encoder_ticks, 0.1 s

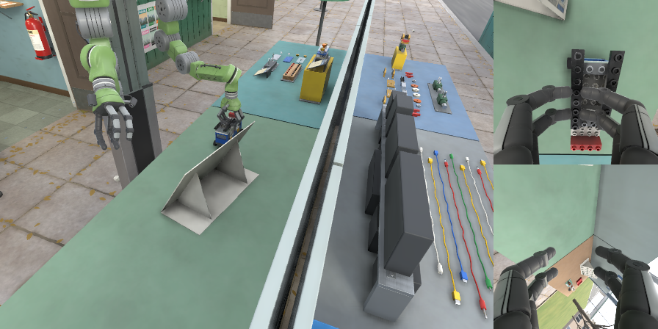R joints 32 -1 60 81 144 112 113, 563 -504 390, 63 -39 -67, 76 13 64, 59, tips 19 -38 147, 18 38 147, -18 37 146, -18 -38 146. L joints -7 -21 73 51 46 -128 68, 475 146 117, -1 0 -100, -97 -26 1, 10, tips 18 14 130, 18 -13 130, -18 -13 130, -18 13 130. Torso joints 808. Base. Camera 1266 -894 880, -44 66 -61, 82 58 5
2418,2035,2729,2969,3685,3322,3328,59,19,-38,147,18,38,147,-18,37,146,-18,-38,146,1965,1805,2876,2624,2569,591,2821,10,18,14,130,18,-13,130,-18,-13,130,-18,13,130,808,0,0,2048

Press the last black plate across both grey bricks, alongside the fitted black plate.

2419,2034,2731,2971,3685,3324,3327,60,19,-38,147,18,38,147,-18,38,146,-18,-37,147,1964,1802,2877,2624,2569,590,2823,0,18,4,125,18,2,121,-18,4,121,-18,-3,121,808,0,0,2048
